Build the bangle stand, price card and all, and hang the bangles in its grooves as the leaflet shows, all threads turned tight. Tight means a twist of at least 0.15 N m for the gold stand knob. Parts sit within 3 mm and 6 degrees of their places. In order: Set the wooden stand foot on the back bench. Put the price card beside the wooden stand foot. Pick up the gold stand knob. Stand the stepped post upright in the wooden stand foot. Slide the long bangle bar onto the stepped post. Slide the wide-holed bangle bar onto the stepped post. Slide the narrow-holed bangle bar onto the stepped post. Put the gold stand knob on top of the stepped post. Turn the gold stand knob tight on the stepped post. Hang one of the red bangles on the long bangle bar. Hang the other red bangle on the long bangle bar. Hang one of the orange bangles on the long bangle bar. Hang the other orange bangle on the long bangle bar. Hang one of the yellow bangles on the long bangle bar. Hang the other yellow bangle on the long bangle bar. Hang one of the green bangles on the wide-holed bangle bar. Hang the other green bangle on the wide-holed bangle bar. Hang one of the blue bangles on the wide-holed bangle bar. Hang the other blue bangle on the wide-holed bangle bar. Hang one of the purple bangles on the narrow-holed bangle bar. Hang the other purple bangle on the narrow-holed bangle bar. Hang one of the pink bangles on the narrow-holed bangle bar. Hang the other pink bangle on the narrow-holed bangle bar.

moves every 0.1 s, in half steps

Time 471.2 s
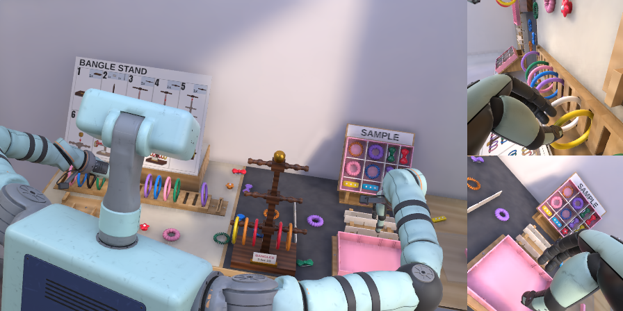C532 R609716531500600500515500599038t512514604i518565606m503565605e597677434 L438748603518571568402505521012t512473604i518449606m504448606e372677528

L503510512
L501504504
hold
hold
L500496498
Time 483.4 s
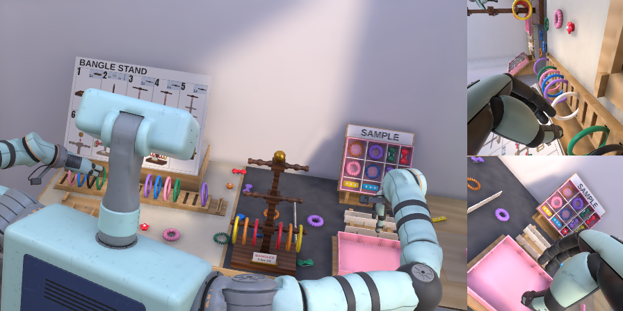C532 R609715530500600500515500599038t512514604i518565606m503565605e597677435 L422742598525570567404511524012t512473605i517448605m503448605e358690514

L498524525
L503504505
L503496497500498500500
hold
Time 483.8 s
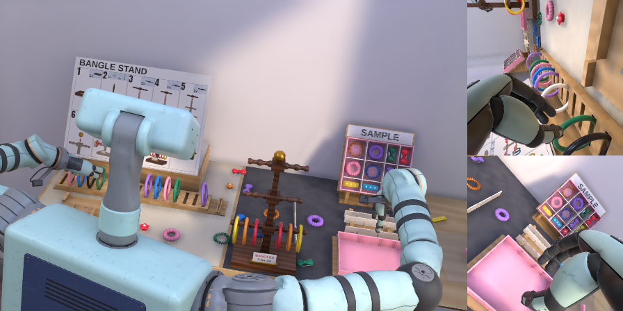C532 R609716531500600500515500599038t512514604i518565606m503565605e597677434 L422746601524570567403510524012t512473605i517448605m503448605e361693516

hold
hold
hold
hold
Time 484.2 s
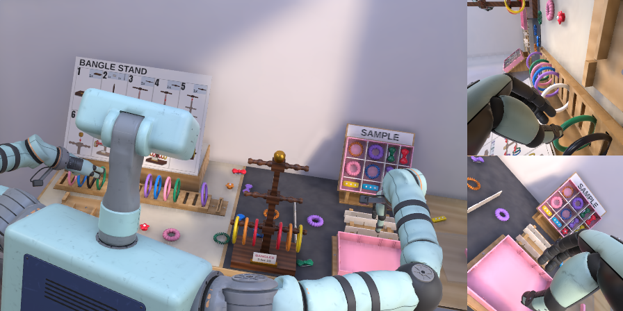C532 R609716531500600500515500599038t512514604i518565606m503565605e597677435 L422746601523570567403510523012t512473605i517448605m503448605e361693516

L501496498
hold
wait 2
L506510517
L512524532502500501500
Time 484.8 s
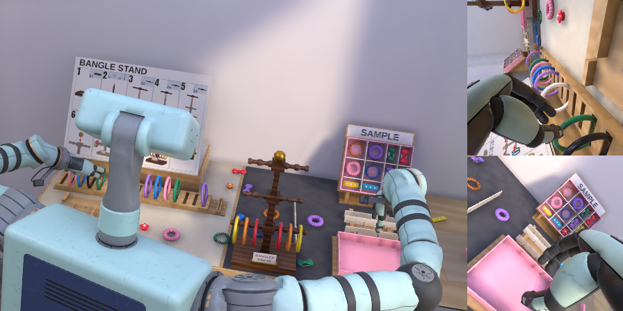C532 R609715530500600500515500599038t512514604i518565606m503565605e597677434 L423747603524570567403510523012t512473605i517448605m503448605e362695517

L510518524
L504506509
hold
hold
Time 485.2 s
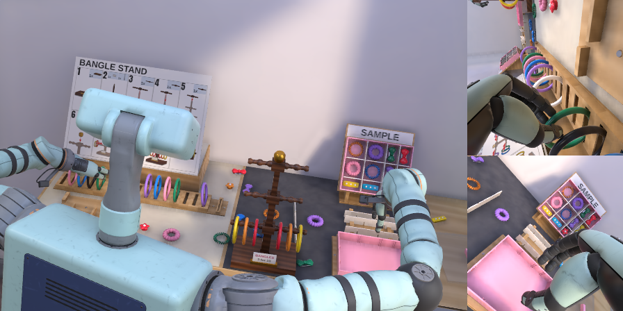C532 R609716531500600500515500599038t512514604i518565606m503565605e597677434 L424750607523570568403509523012t512473605i517448605m503448605e366698520

hold
hold
Lt500493500i500505500m500505500
hold
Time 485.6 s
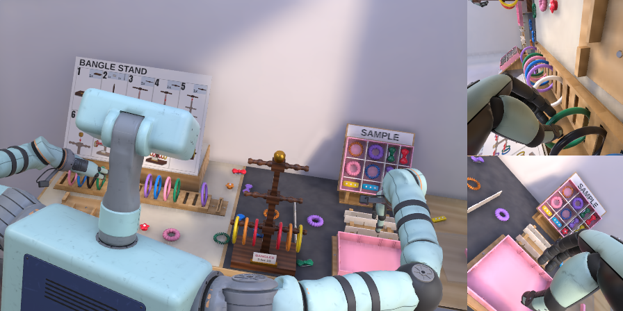C532 R609716531500600500515500599038t512514604i518565606m503565605e597677434 L424750607523570568403509523010t512471605i517449605m503449606e366698520

L501496498t500493500i500505500m500506500
Lt500497499i500501500m500501500
Lt501492497i500504498m500502498
Lt501490496i500505498
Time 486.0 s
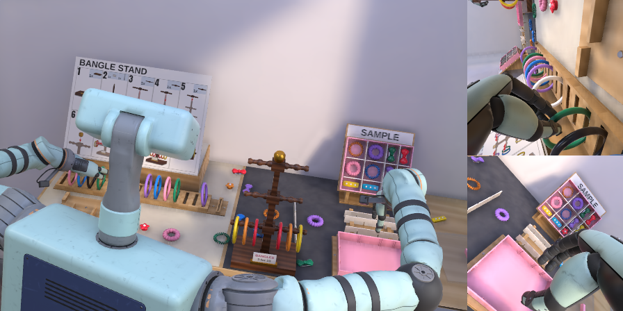C532 R609716530500600500515500599038t512514604i518565606m503565605e597677434 L425750607523570568403509523004t512468605i517452606m503451606e366698520

L500496498t501491497m501503498
Li500506498m501504499
L500490498
L500482498
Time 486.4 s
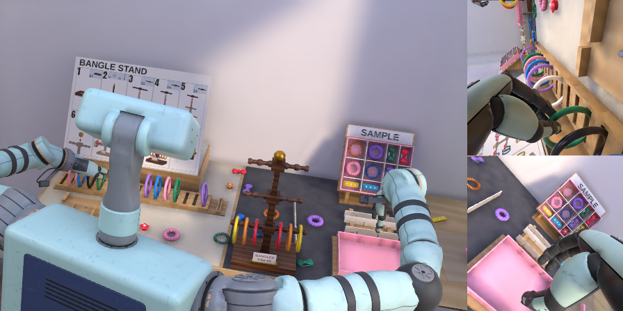C532 R609716531500600500515500599038t512514604i518565606m503565605e597677434 L425749607523570568403509523003t513468605i518452605m504452606e366698520

L499472496
L499462494
L497456480
L494456458
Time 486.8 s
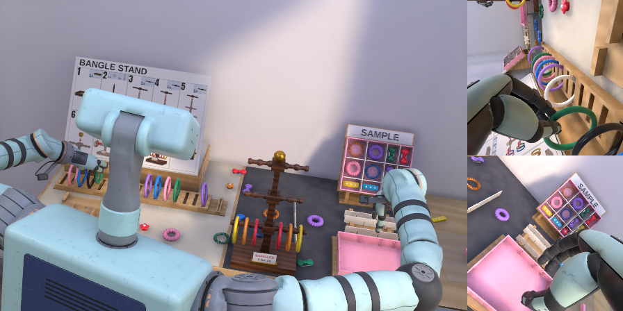C532 R609716531500600500515500599038t512514604i518565606m503565605e597677434 L424742605523570568403509523003t513468605i518452605m504452606e363692519

L493458444
L491458438
L492468450
hold
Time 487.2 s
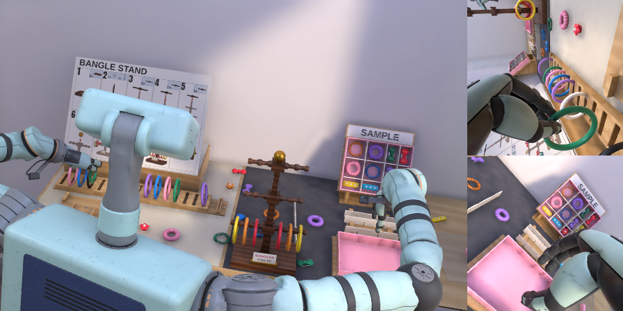C532 R609715530500600500515500599038t512514604i518565606m503565605e597677434 L422734593522570568403509523003t513468605i518452605m504452606e355682511

L501496494
hold
L500496498500502500500
hold
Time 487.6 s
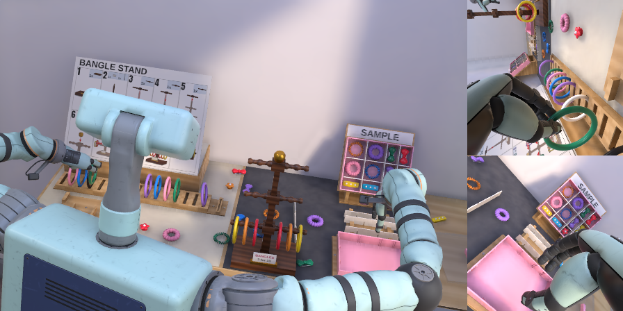C532 R609716531500600500515500599038t512514604i518565606m503565605e597677435 L423734593523570568403509523003t513468605i518452605m504452606e355682511

hold
L540492478509500496500
L580486458517502492500
L591484451518504491500
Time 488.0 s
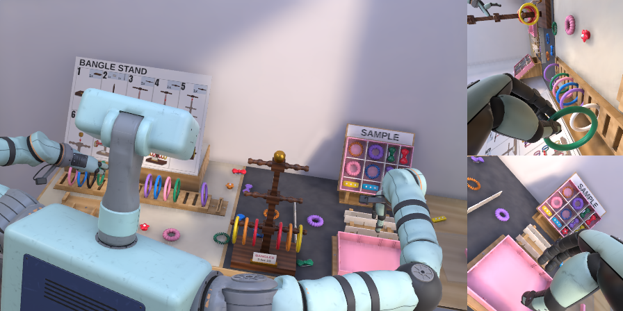C532 R609715531500600500515500599038t512514604i518565606m503565605e597677435 L429734590525566571404510525003t513468605i518452605m504452606e355682511

L593484451521504493500
L595484450521504493500
L595484450520504491500
L595482450518504491500
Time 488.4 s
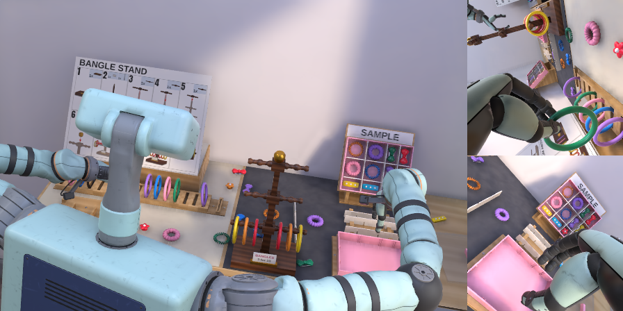C532 R609716530500600500515500599038t512514604i518565606m503565605e597677435 L452730579531551580405512529003t513468605i518452605m504452606e359679517

L593480451517504494500
L591478449513502495500
L588478448510500498500
L588474448508500500500
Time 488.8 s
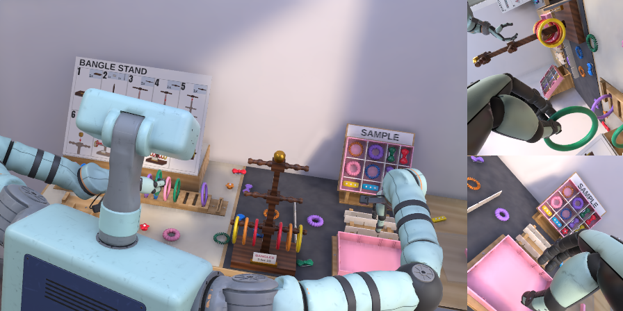C532 R609716530500600500515500599038t512514604i518565606m503565605e597677435 L473726568534541585406513531003t513468605i518452605m504452606e370678527

L588472448506500501500
L588472448506500501500e581512546
L588472448506498501500e589512544
L588472448506498501500e596516538
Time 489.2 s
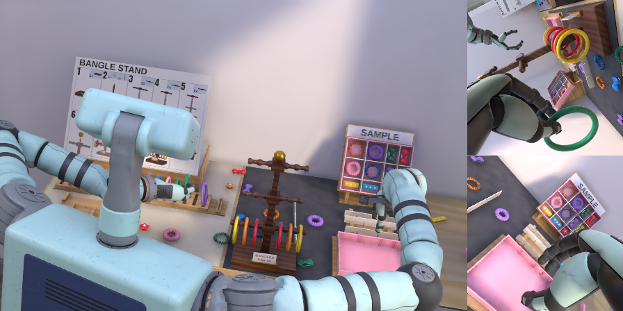C532 R610716530500600500515500599038t512514604i518565606m503565605e597677434 L490721558533538587406511531003t513468605i518452605m504452606e387681536

L588472448506500501500e600518531
L588472448506500499500e603518524
L587474450506500499500e607516517
L583480459e601514508
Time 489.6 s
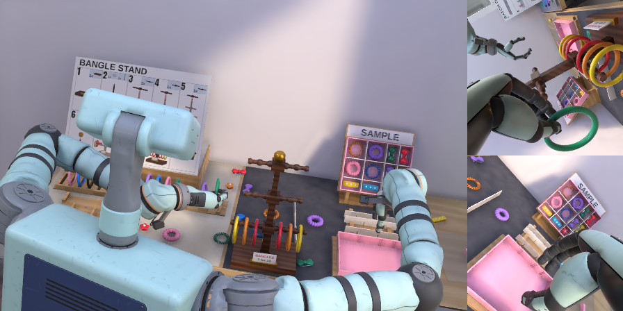C532 R610716530500600500515500599038t512514604i518565606m503565605e597677434 L512715545532533589405509531003t513468605i518452605m504452606e410684542

L580486472502500500500e593512500
L578490483e583508494
L573496488e576508490
L562502491e563508489
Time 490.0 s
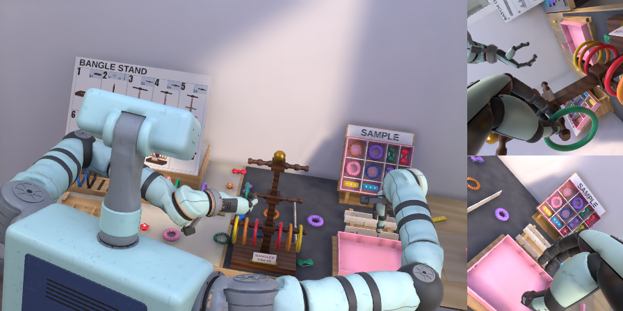C532 R610716530500600500515500599038t512514604i518565606m503565605e597677434 L530713541532532589405508531003t513468605i518452605m504452606e429686541

L548506493
L524504496
hold
L496496501
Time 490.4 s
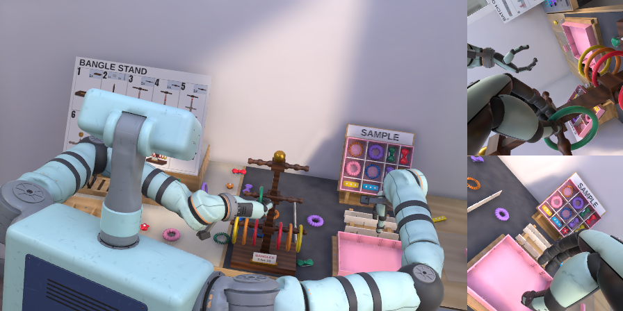C532 R610716530500600500515500599038t512514604i518565606m503565605e597677434 L537715540532532589405509531003t513468605i518452605m504452606e435688539

hold
hold
L498498499
Li499505499m500505498
L496498499
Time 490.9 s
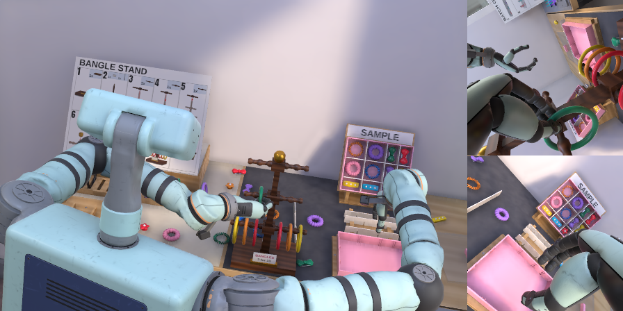C532 R610716530500600500515500599038t512514604i518565606m503565605e597677434 L537715540532532589405509531003t513468605i518452605m504452606e435688539

hold
hold
hold
L498502499501506504500
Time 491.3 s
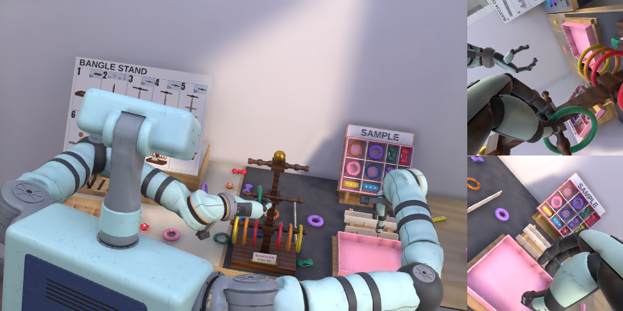C532 R610716530500600500515500599038t512514604i518565606m503565605e597677434 L537715540532532589405509531003t513468605i517452606m504452606e435688539

L496506499501512506500
L496504499
L498504499t500494498i500504498m500503498
Lt500498500i500501500m500501500
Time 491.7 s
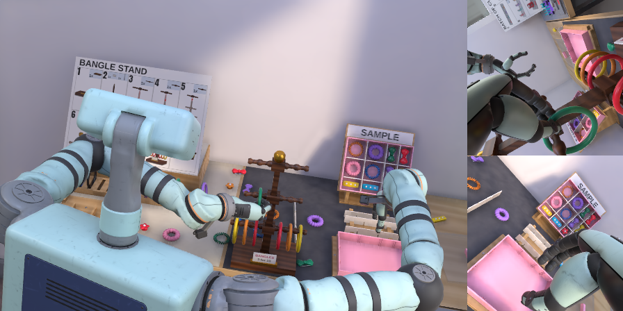C532 R610716530500600500515500599038t512514604i518565606m503565605e597677434 L537717540536533587407506536003t513468605i517452606m504453605e434687540

Lt500501500i500499500m500499500
Lt500501500i500499500m500499500
Lt500501500i500498500m500498500
Lt500502500i500497500m500497500
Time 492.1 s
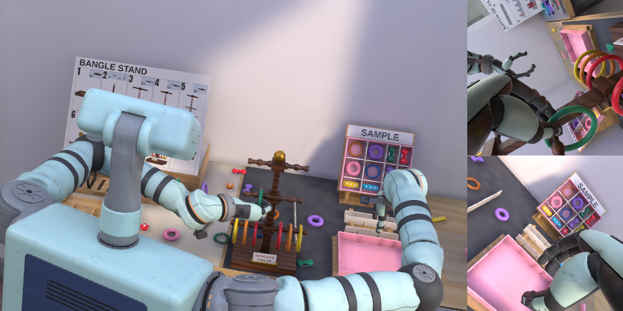C532 R610716530500600500515500599038t512514604i518565606m503565605e597677434 L537717540536533587407506536006t513470605i517451606m503451606e434687540

Lt500506500i500495500m500495500
Lt500505499
Li500498499m500498499
hold
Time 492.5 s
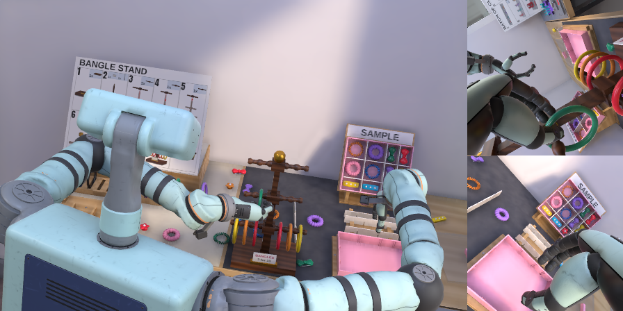C532 R610716530500600500515500599038t512514604i518565606m503565605e597677434 L537717540536533587407506536016t513474605i517446606m503446605e434687540

Li500501500
hold
hold
L493488473
L484482452498500500500t500498500i500501499m500502500
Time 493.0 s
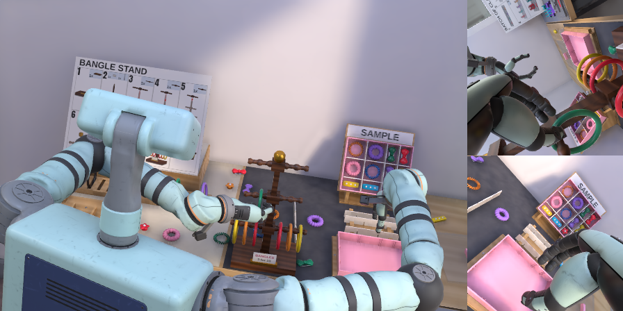C532 R610716530500600500515500599038t512514604i518565606m503565605e597677434 L536716536536533587407506536016t513475604i517447606m503446605e434687539

L454494464494498501500t500497499i500503499m500501500e477500506
L422512486488496503500t500499500i500501500e441502510
L404524505486496503500t500498500i500501500e418506510
L401528516486494503500t500495499i500503499m500501500e409502506
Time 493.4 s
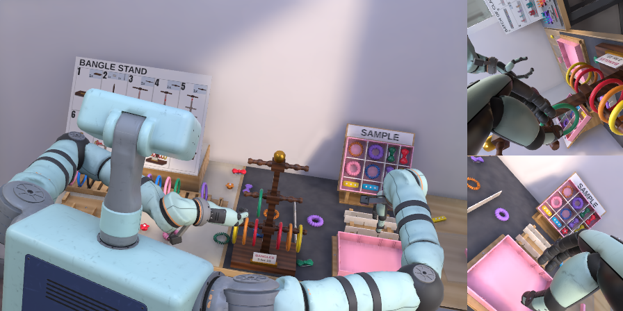C532 R610716530500600500515500599038t512514604i518565606m503565605e597677434 L519720534533541585406507534012t513472604i517449605m503448605e423688541

L406530529485494506500t500500501i501500500e407494500
L415528541485494506500t500499500i500501500e406484496
L426528561485494506500t500503501i500498501e416476492
L438524577484494504500e427472489
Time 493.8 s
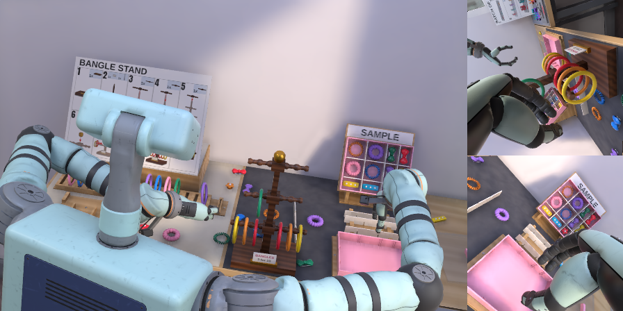C532 R610716530500600500515500599038t512514604i518565606m503565605e597677434 L502726545528552581405507529011t513472604i518449605m504448605e403685541

L447522585486494503500e441472488
L449520587487494505500
L451520586487496505500
L451520588486496503500
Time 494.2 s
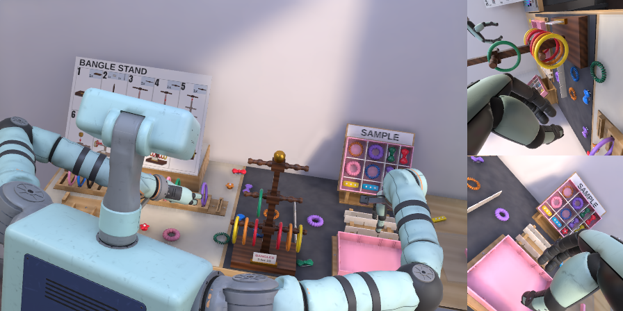C532 R610716530500600500515500599038t512514604i518565606m503565605e597677434 L492732565523561576403506525012t513473605i518449605m504449605e391679538

L451520588486494503500
L453520586486494503500
L455522585488496503500
L460526582489496505500
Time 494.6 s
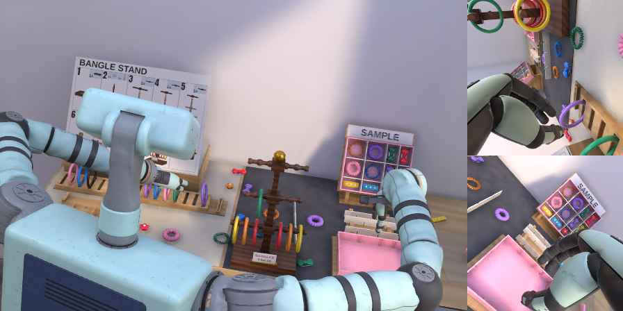C532 R610716530500600500515500599038t512514604i518565606m503565605e597677434 L482738584519569570402506521012t513473605i518449605m504449605e389675537

L477534565
L495536547498498500500
L499524523
hold
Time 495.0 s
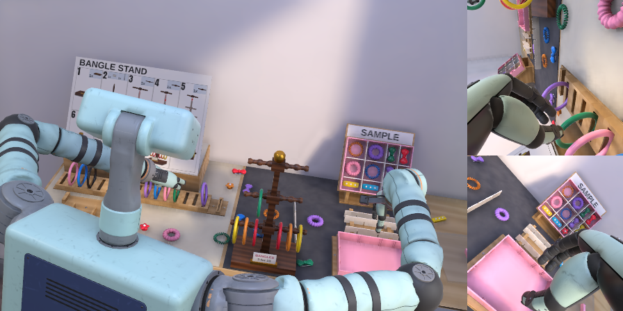C532 R610716531500600500515500599038t512514604i518565606m503565605e597677434 L480745593518570569402506520012t513473605i518449605m504449605e394677539

hold
hold
hold
hold
L501498498
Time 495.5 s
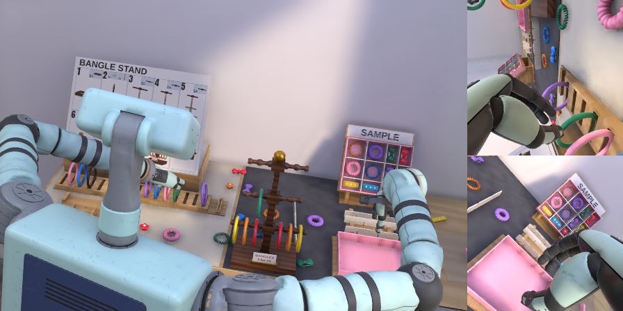C532 R610716530500600500515500599038t512514604i518565606m503565605e597677434 L480745593518570569402505520012t513473605i518449605m504449605e394677539

hold
hold
L500496498
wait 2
L503514514
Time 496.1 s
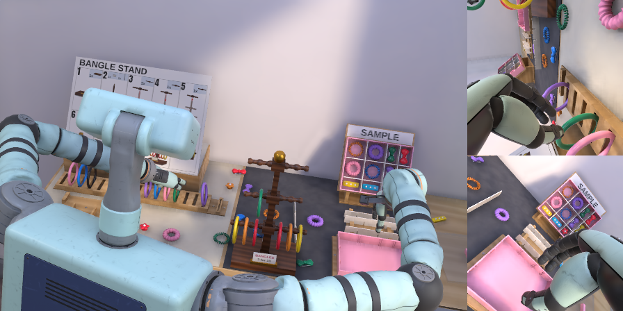C532 R610716530500600500515500599038t512514604i518565606m503565605e597677434 L480745593518570569402505519012t513473605i518449605m504449605e394677539

L507530527498502500500
L505524521
L502506510
L498498500
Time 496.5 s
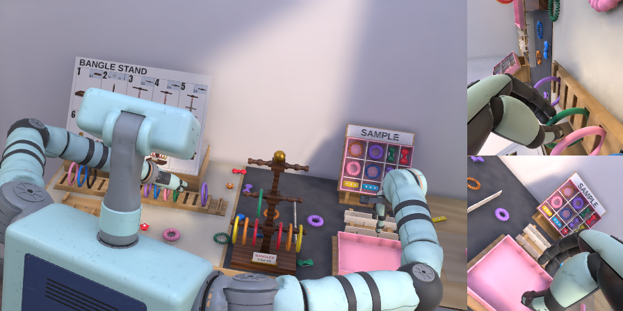C532 R610716531500600500515500599038t512514604i518565606m503565605e597677434 L482750598518571568402505520012t513473605i518449605m504449605e399680540

hold
hold
Lt500496500i500503500m500502501
Lt500494500i500505500m500504501
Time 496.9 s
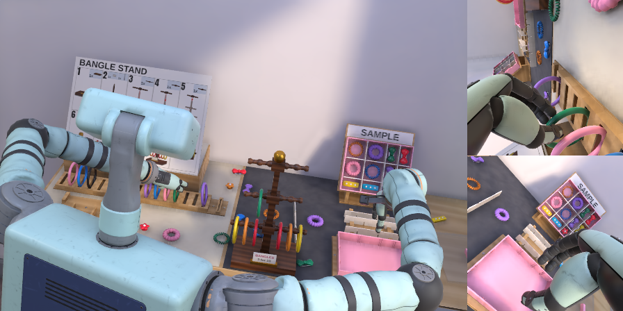C532 R610716530500600500515500599038t512514604i518565606m503565605e597677434 L482750598518571568402505520011t513473605i518449606m504449605e399680540

Lt500494500i500506500m500505500
Lt500494500i500506500m500506500
Lt500497499i500503499m500501499
Lt500492497i500505498m500502499
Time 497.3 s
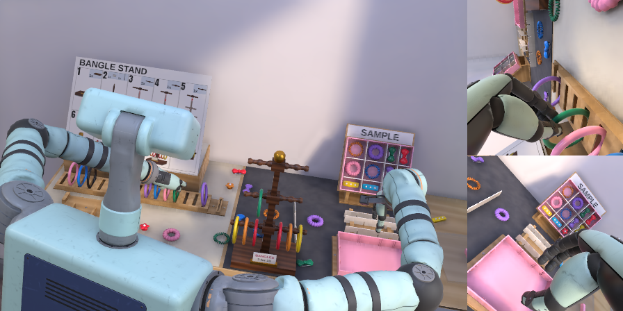C532 R610716530500600500515500599038t512514604i518565606m503565605e597677434 L482750598518571568402505520005t513470606i518453607m503453606e399680540

Lt501490496i500505497m500502498
Lt501491497
L500494498
L500488498
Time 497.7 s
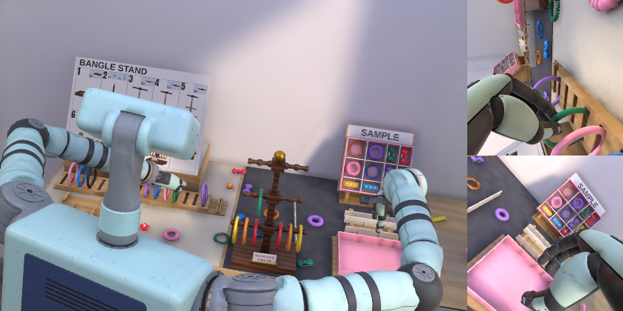C532 R610716530500600500515500599038t512514604i518565606m503565605e597677434 L482750598518571568402505520004t513469605i518453605m503452605e399680540

L498480499
L497466497
L498458490
L495456470
